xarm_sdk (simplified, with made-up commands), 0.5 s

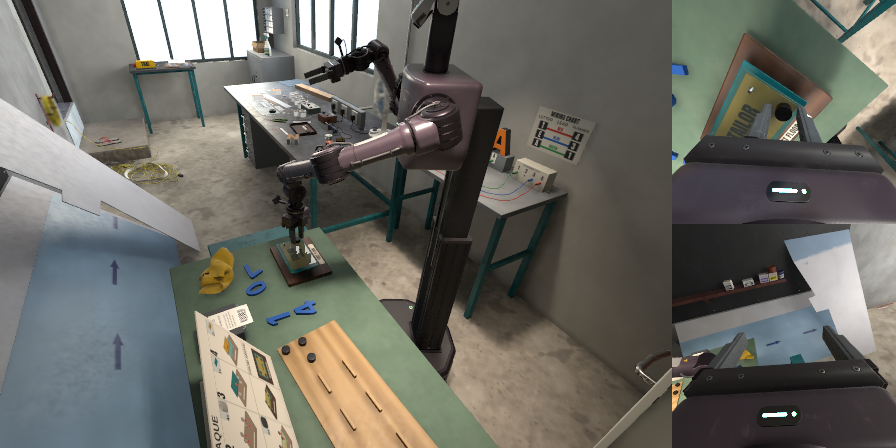R 451 -313 588, 93 23 -29, 23 -97 -2, 110. L 487 22 69, 0 0 -100, -56 -83 0, 36. Base. Camera 334 1091 878, 0 -82 -57, -100 -2 2
right.set_servo_cartesian([451.5, -312.5, 587.8, -175.8, -72.8, 9.4])
right.set_gripper_position(850)
left.set_servo_cartesian([487.3, 21.6, 69.5, -179.9, 0.2, -34.4])
left.set_gripper_position(282)
base.move(0.0, 0.0, 0.0)

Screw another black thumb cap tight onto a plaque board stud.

right.set_servo_cartesian([451.4, -313.0, 587.6, -175.9, -72.8, 9.5])
left.set_servo_cartesian([484.8, 38.9, 94.5, -179.8, 0.4, -30.9])
base.move(0.0, -0.1, 0.0)
